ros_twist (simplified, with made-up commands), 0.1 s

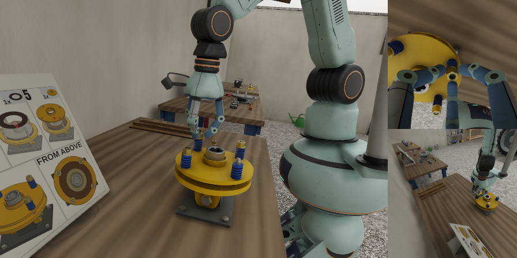R 332 260 975, 0 -1 -100, -19 -98 1, 24, tips 0 -20 146, 18 10 146, -18 10 147. Base. Camera 230 812 1145, 20 -94 -28, -97 -24 11

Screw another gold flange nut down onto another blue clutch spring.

twist: {linear: {x: 0.003, y: 0.001, z: -0.006}, angular: {x: -0.01, y: -0.02, z: 2.21}}
gripper: {position: 0.025}
thumb: {thumb_x: 0.000, thumb_y: 0.000, thumb_z: 0.000}
index: {index_x: 0.000, index_y: 0.000, index_z: 0.000}
middle: {middle_x: 0.000, middle_y: 0.000, middle_z: 0.000}
cmd_vel: {linear: {x: 0.000, y: 0.000}, angular: {z: 0.00}}
